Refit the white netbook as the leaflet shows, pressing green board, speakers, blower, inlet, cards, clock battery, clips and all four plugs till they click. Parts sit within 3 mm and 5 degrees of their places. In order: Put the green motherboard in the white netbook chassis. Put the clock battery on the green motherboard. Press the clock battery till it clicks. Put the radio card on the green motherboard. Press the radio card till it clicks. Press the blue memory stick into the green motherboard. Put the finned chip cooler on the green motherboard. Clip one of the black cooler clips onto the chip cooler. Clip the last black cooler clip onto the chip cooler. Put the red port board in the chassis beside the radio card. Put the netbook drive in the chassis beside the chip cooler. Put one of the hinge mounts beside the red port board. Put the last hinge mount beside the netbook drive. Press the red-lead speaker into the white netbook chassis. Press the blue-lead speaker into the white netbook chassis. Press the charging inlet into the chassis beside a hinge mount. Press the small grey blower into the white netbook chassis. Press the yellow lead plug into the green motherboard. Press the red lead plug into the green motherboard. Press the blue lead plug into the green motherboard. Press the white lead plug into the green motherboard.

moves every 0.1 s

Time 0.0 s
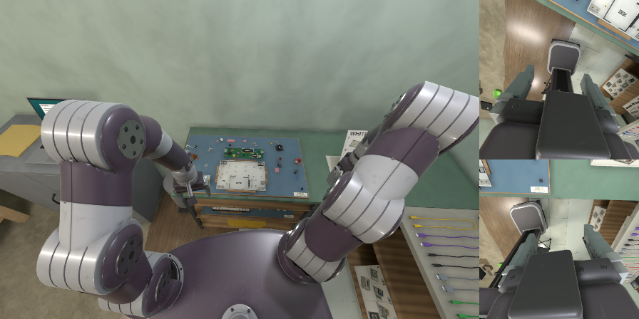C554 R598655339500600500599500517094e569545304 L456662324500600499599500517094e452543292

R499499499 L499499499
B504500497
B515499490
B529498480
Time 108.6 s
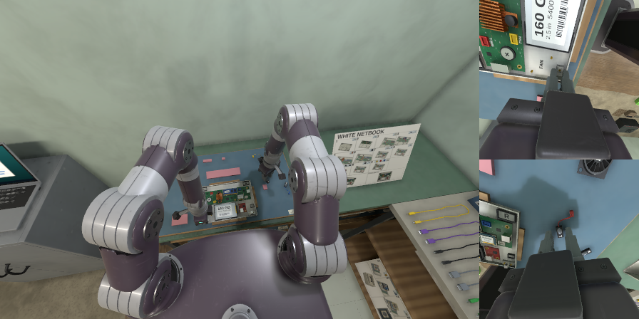C554 R532700367500600500577500564025e535579338 L460703313500600499517499401011e460576314

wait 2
L500500499
L500501499
L500501499
L500501499
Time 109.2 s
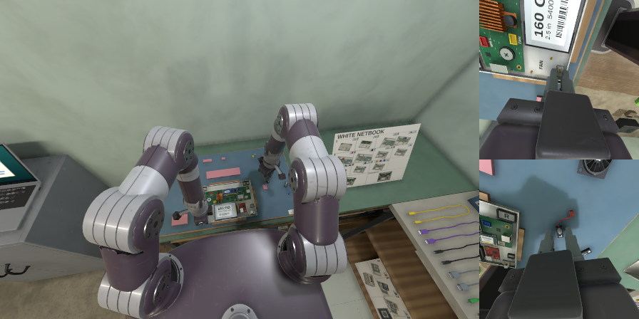C554 R532700367500600500577500564025e535579338 L460704313499600499517499401011e460577314

L500501499
hold
hold
L500499499
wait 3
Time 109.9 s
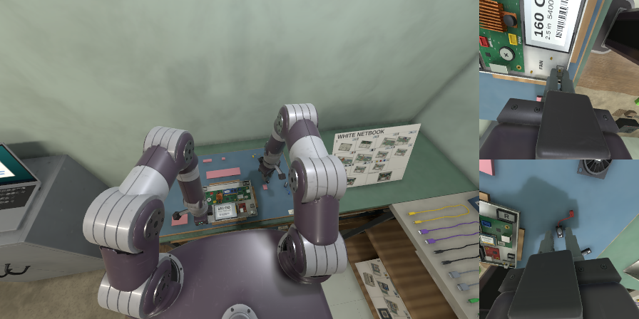C554 R532700367500600500577500564025e535579338 L460704313499600499517499401011e460577314

L500500499500500500510
L500500499500500500505
hold
hold
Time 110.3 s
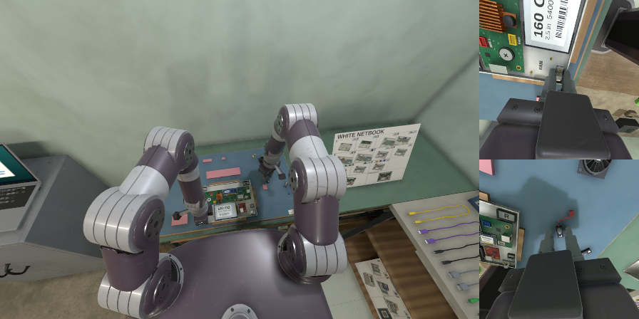C554 R532700367500600500577500564025e535579338 L460704313499600499517499401016e460577314

hold
hold
L499495499
L499490500
L496484502500499500500
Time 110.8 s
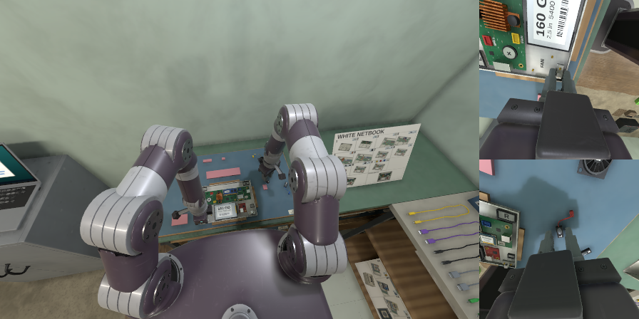C554 R532700367500600500577500564025e535579338 L459701313499600499517499401016e460575313

L492480506500496500508
L482485517500490500500
L474493526500485500500
L474498525500485500500
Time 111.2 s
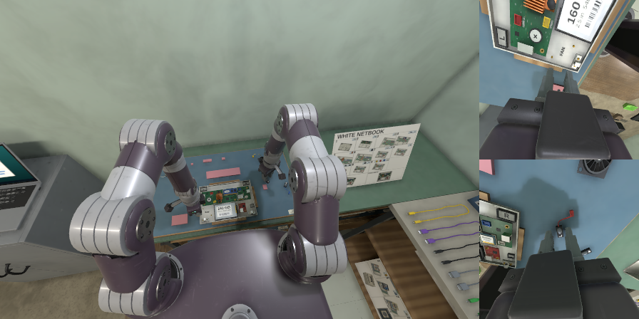C554 R532700367500600500577500564025e535579339 L452696321500600499530499405024e452570313

L479499520500487500500
L482500517500489501500
L482500517500490501500
L482499518501490500500
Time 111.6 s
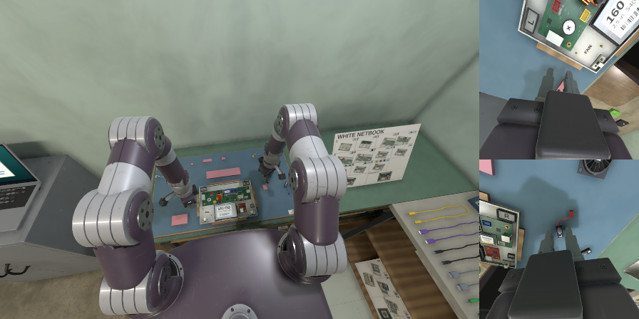C554 R532700367500600500577500564025e535579338 L443696330500600498548499412024e445571316

R500501499 L475499526501485500500
R500505499500501500500 L462500538500478500500
R500508499 L453500546500473501500
R501510499500501500500 L451499549500471501500
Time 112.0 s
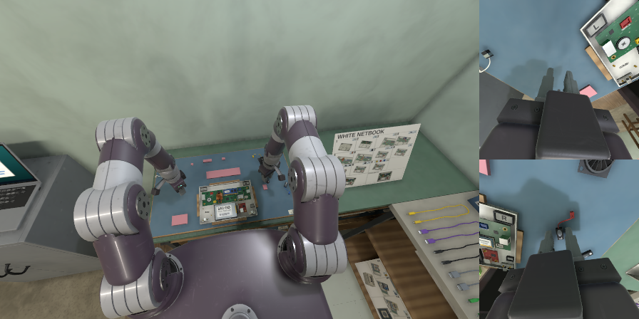C554 R533702367500600500578500563025e535581339 L426696347501600498575498434024e434575319

R501509498 L451499548501472501500
R500506498 L453499547501473501500
R500503498 L458501542501475501500
R500501499 L465504535501479501500
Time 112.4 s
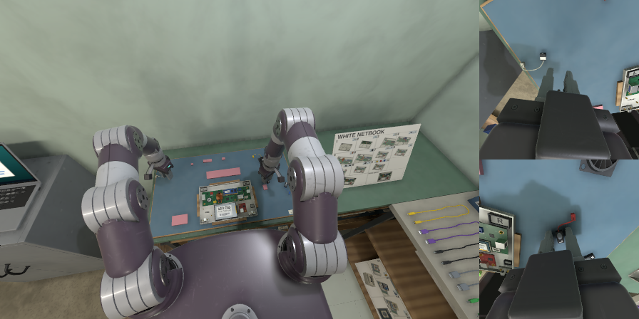C554 R533705367500600500578500563025e535584340 L409697364501600498593499463024e423586323

L476506524501485501500
R501500499500500500474 L487506513501492500500
R501499499 L496504505501497500500
L499502502501499501500
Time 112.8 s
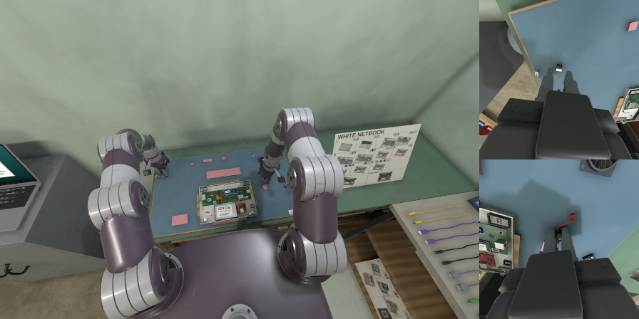C554 R533705366500600500578500563012e535584340 L402700371501600498597499478024e420594325

hold
hold
L501499499
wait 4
L501499498
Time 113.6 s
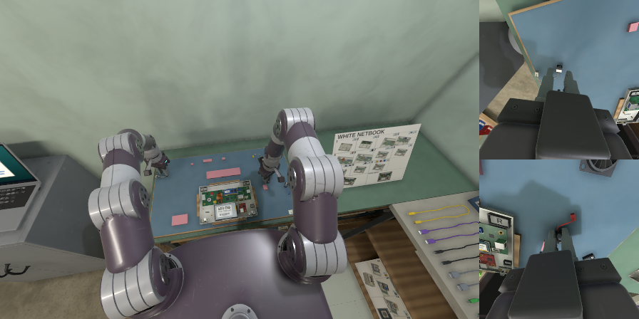C554 R533705367500600500578500563012e535584340 L402700371500600499597499478024e420594325

hold
hold
L501499499
R500495499
R500488499
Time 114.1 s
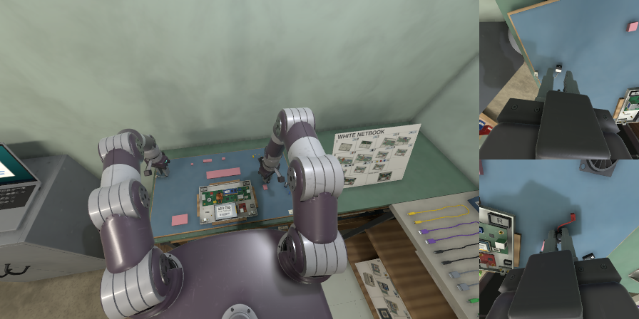C554 R533705367500600500578500563012e535583339 L402700371500600499597499478024e420594325

R500478499500501500500
R498471498500503500500
R488472496500509500500
R476476495500518500500
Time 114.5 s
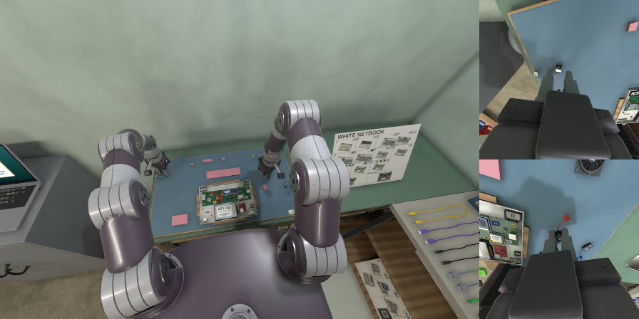C554 R531694366500600501582500557012e534574336 L402700371500600499597499478024e420594325

R461486492499530500500 L500499499
R448493489499540500500
R439498487500546501500
R436499486501549501500
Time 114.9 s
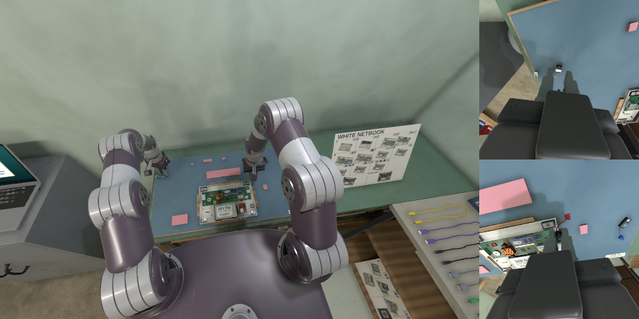C554 R510690362501600500600499506012e520571331 L402700371500600499597499478024e420594325

R434499485500551502500
R435500485500550502500
R434500486500551502500
R435500486500551502500
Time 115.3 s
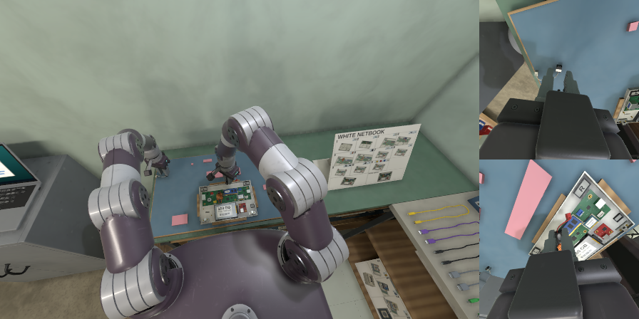C554 R482690356501600500576499435012e503574325 L402700371500600499597499478024e420594325

R440501487500547502500
R447504488500541501500
R461510491500531501500
R476516494500520502500
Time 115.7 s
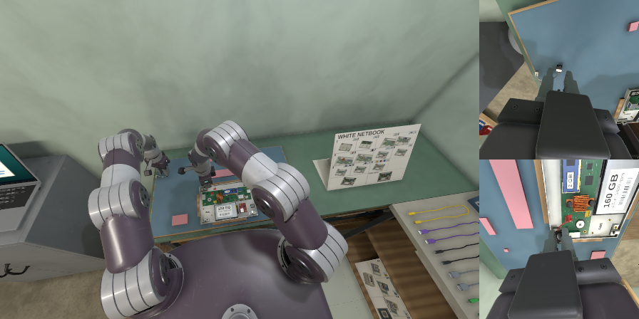C554 R460692351501600500525500403012e491581320 L402700371500600499597499478024e421594325

R488515497500510502500
R497510499501503501500
R500504499
R501501499
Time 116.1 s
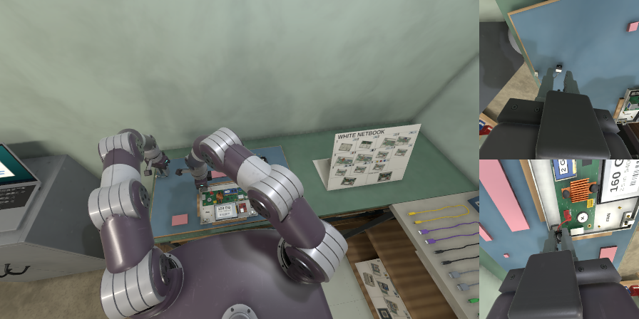C554 R456697350500600500517500401012e488586320 L402700371500600499597499478024e421594325

R501500499
hold
hold
hold
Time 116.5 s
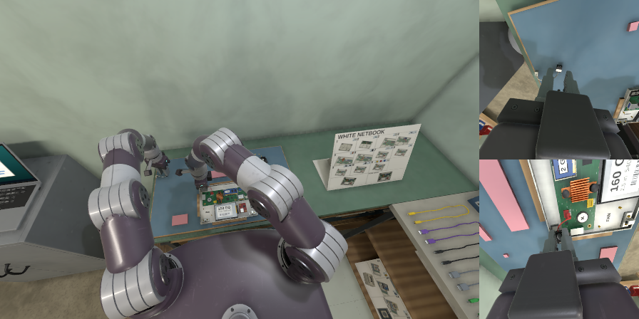C554 R456697350500600501517501401012e488586320 L402700371500600499597499478024e421594325

hold
hold
hold
hold
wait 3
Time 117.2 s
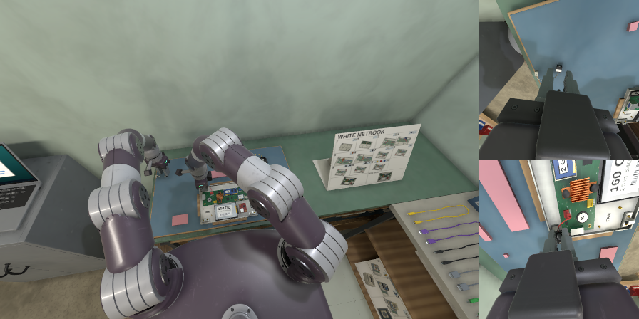C554 R456697350500600501517501401012e488586320 L402700371500600499597499478024e421594325

R502501499
R502502499
R501503500
R500504500
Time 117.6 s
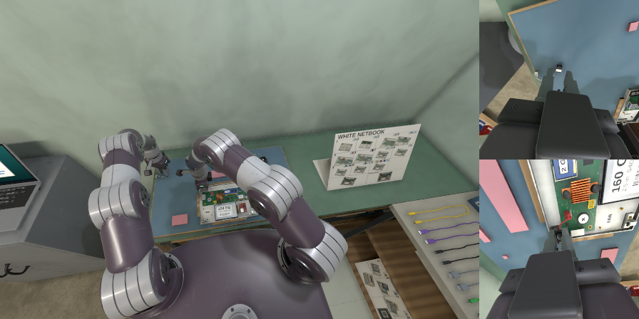C554 R456699350500600500517500401012e488587320 L402700371500600499597499478024e421594325

R500504500
R500503501500500500500
R500503502
R499503503
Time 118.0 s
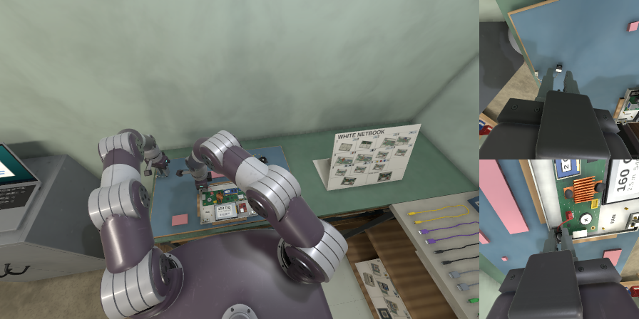C554 R456700351500600500517500401012e488589321 L402700371500600499597499478024e421594325

R499503502
R500503501
R500502501
hold
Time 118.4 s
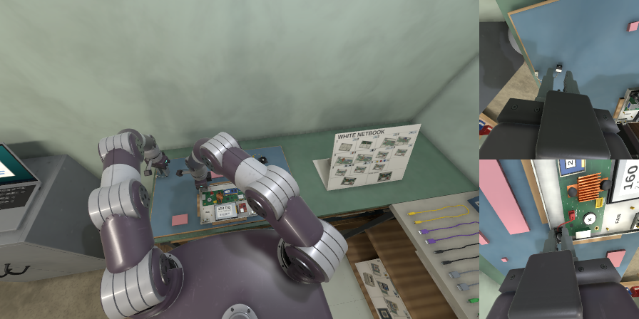C554 R455702352500600500517500401012e487591321 L402700371500600499597499478024e421594325

hold
hold
hold
hold
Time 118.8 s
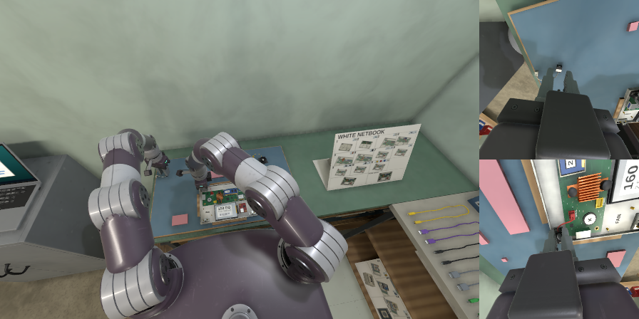C554 R455702352500600500517500401012e487591321 L402700371500600499597499478024e421594325

hold
R502499499
hold
hold
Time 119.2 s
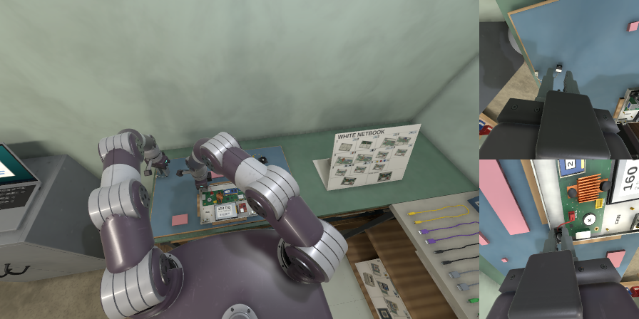C554 R456702352500600500517500401012e487591321 L402700371500600499597499478024e421594325

R501499500
hold
hold
hold
R501501499
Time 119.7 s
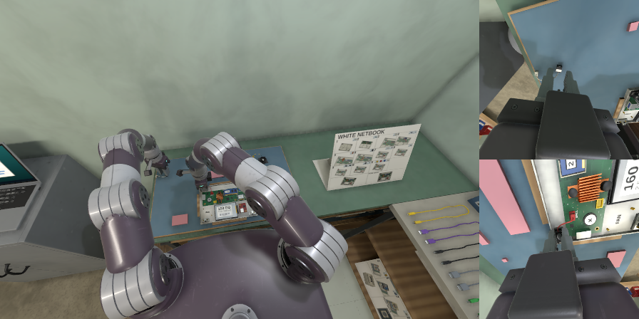C554 R455702352500600500517500401012e487591321 L402700371500600499597499478024e421594325

R501502499
R501502499
hold
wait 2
R501501499
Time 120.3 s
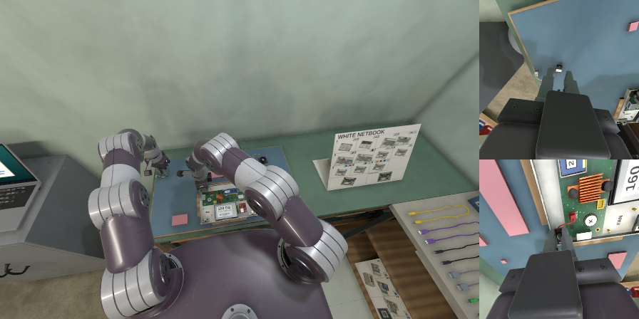C554 R455703352500600500517500401012e487592322 L402700371500600499597499478024e421594325

R501504499
R501506499
R501508499
hold
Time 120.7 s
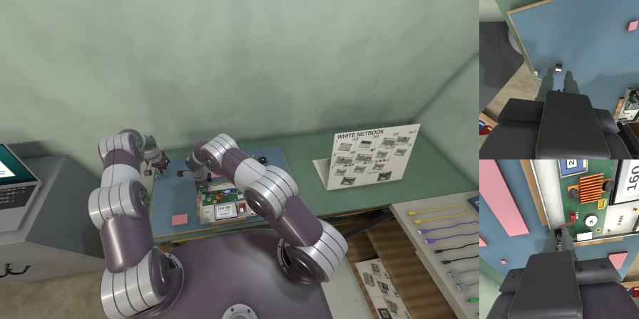C554 R455704353500600500517501401012e487593322 L402700372500600499597499478024e420594326

hold
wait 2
R502504499
R502500499
hold
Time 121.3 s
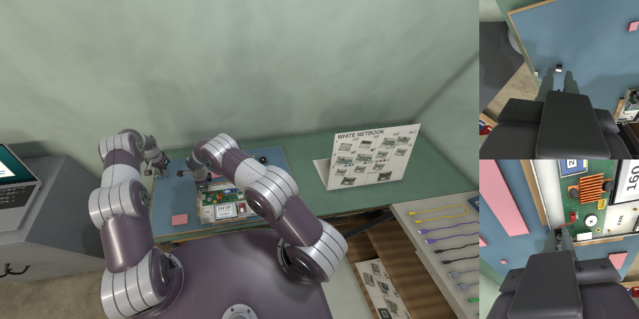C554 R455703353500600500517500401012e487592322 L402700372500600499597499478024e420595325

R501500499500500500510
R501500499500500500505
R501499499
hold
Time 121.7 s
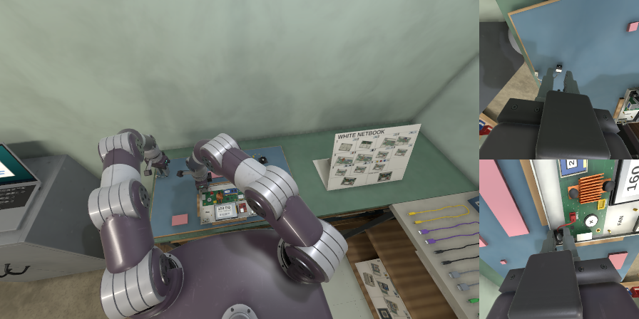C554 R455704352500600500517500401017e487593322 L402700371500600499597499478024e421594325

hold
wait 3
R501494499
R501489499
R502483499
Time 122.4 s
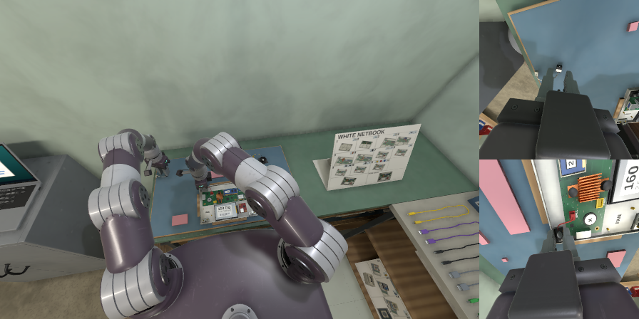C554 R455701352500600500517500401017e487591321 L402700371500600499597499478024e421594325

R504480499
R511485500500497500500
R522492501500494500508
R539497502500490500500
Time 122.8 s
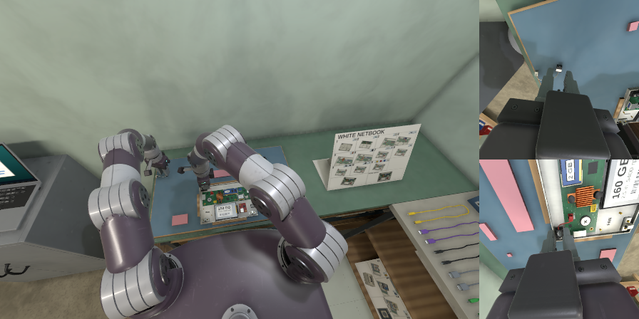C554 R460696353500600500521501402017e491584321 L402700371500600499597499478024e421594325

R554499503500486500500
R563499503500483499500
R568499503500482499500
R570499504500482499500
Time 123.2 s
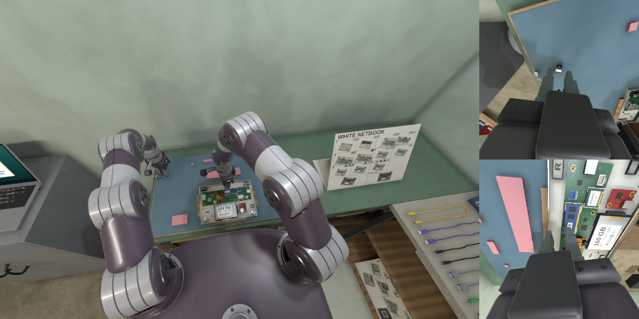C554 R486695355499600500544501410025e504577326 L402700371500600499597499478024e420594325

R570499504500481499500
R570500504500481499500
R569500504500482499500
R571500503500481499500
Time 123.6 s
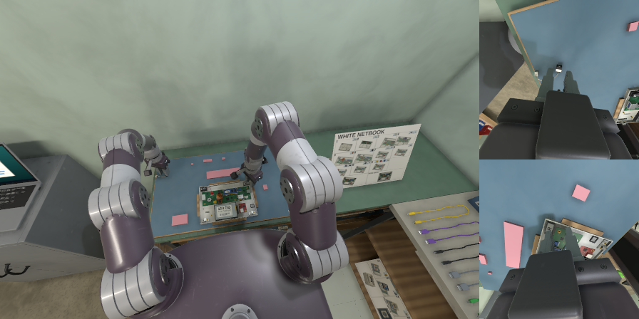C554 R515695357499600500567501426025e523574332 L402700371500600499597499478024e420594325

R571499503500481499500
R569499503500482499500
R567500504500483498500
R557504503500485498500
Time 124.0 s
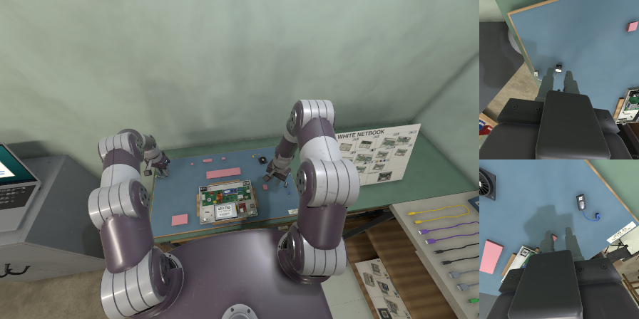C554 R544695359499600500584501446025e544573334 L402700371500600499597499478024e420594325

R545508502500488499500
R528508501500492499500
R514507500
R505504500
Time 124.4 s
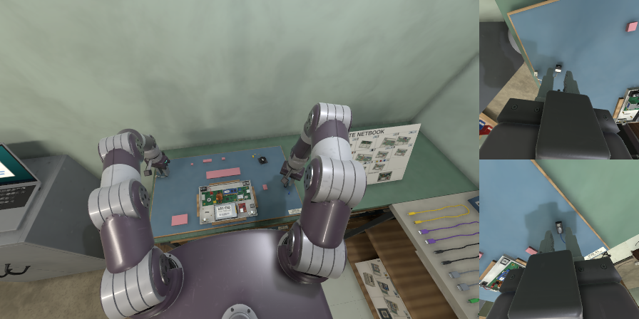C554 R557699360499600500591501458025e553577335 L402700371500600499597500478024e420594325

R501501499500500499500
R500500499
hold
hold
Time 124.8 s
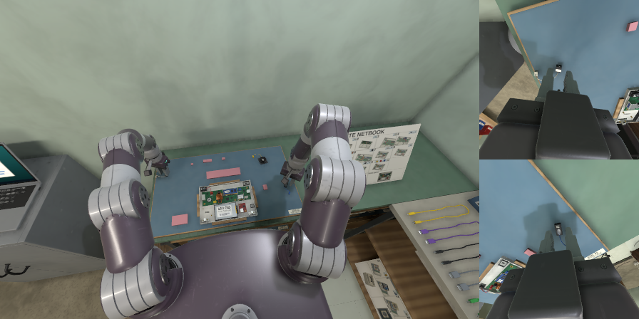C554 R558699360500600500591500458025e553577335 L402700371500600499597499478024e420594325

hold
hold
hold
hold
R499499499
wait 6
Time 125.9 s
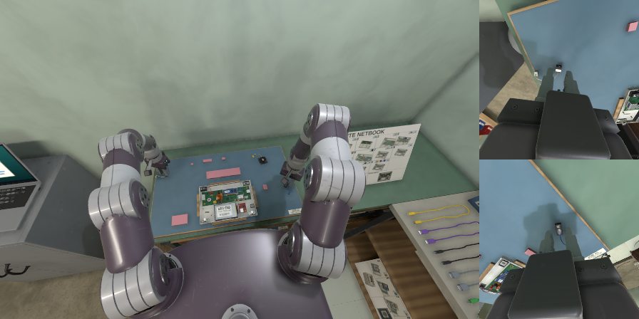C554 R558699360500600500591500458025e553577335 L402700371500600499597499478024e420594325

R500503499
R500507500
R500509500500501500500
R500510500
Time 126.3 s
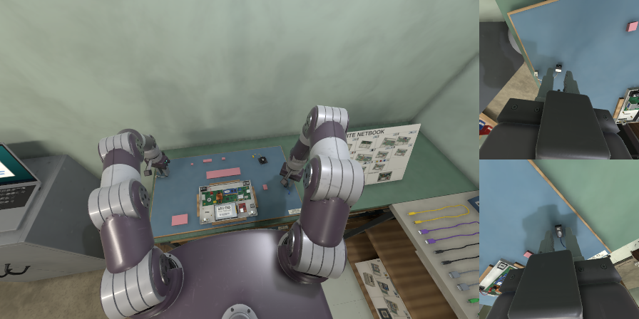C554 R558702360500600499590500457025e553580336 L402700371500600499597499478024e420594325

R500508499501501500500
R500506499
R500503499
hold
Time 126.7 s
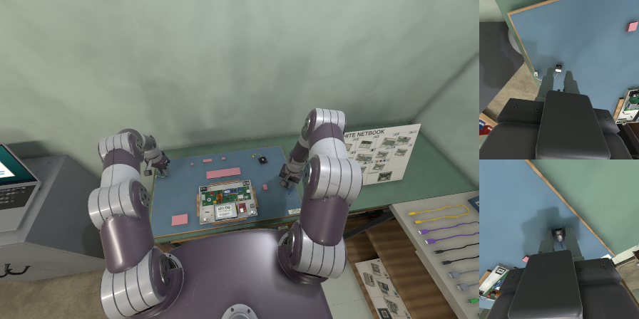C554 R558705360500600500590500456025e554583337 L402700371500600499597499478024e420594325

hold
R500499499500500500474
hold
hold
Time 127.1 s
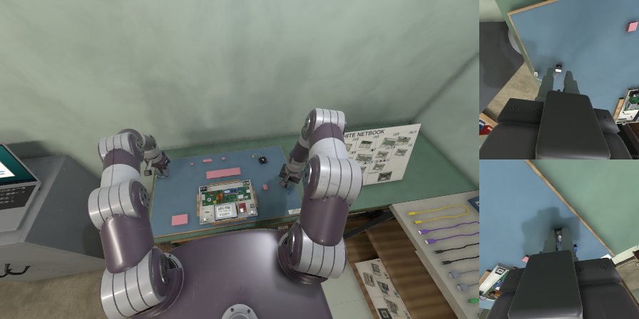C554 R558705360500600500590500456012e554583337 L402700371500600499597499478024e420594325

hold
hold
hold
R500494499
